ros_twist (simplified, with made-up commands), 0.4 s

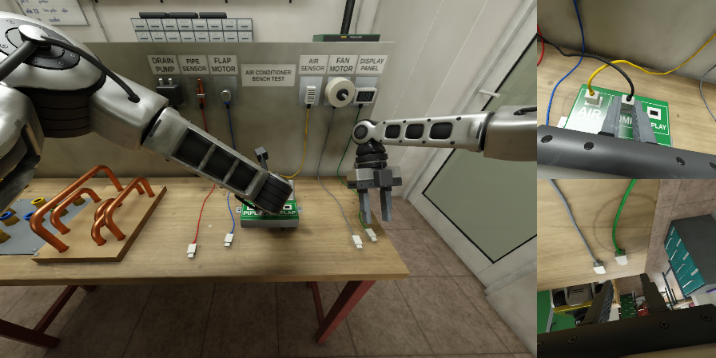R 404 -278 943, -64 -6 -77, 8 -100 0, 41. L 520 -19 941, 77 -1 -63, -2 -100 0, 17. Base. Head -2 38. Camera 126 -3 1286, 79 -3 -62, -4 -100 0

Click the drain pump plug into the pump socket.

right_twist: {linear: {x: 0.000, y: 0.000, z: 0.000}, angular: {x: 0.00, y: 0.00, z: 0.00}}
right_gripper: {position: 0.041}
left_twist: {linear: {x: 0.007, y: -0.001, z: -0.043}, angular: {x: 0.00, y: 0.07, z: 0.01}}
left_gripper: {position: 0.000}
cmd_vel: {linear: {x: 0.000, y: 0.000}, angular: {z: 0.000}}
head: {pan: 0.00, tilt: 0.00}
